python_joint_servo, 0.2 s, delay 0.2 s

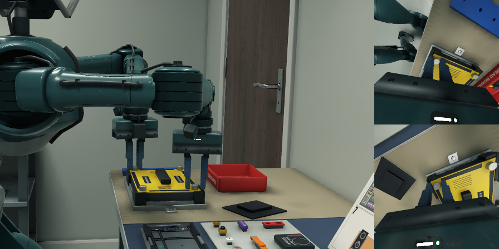R joints 93 32 -96 107 -89 85 -6, 420 -94 56, -1 0 -100, -99 16 1, 23. L joints 99 37 -102 133 90 -81 -163, 300 107 57, 1 1 -100, 98 21 1, 14. Torso joints 284. Base. Camera 160 -1318 371, 19 97 -14, 98 -19 3
right.servo_j([1.620, 0.558, -1.677, 1.864, -1.548, 1.486, -0.110])
right.gripper.move(0.023)
left.servo_j([1.724, 0.654, -1.778, 2.329, 1.576, -1.413, -2.843])
left.gripper.move(0.014)
torso.move(0.284)
base.move(0.000, 0.000, 0.000)

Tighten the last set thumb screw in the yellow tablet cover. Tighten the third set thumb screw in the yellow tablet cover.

right.servo_j([1.618, 0.555, -1.673, 1.866, -1.555, 1.493, -1.004])
left.servo_j([1.725, 0.654, -1.779, 2.332, 1.573, -1.413, -2.841])
left.gripper.move(0.000)
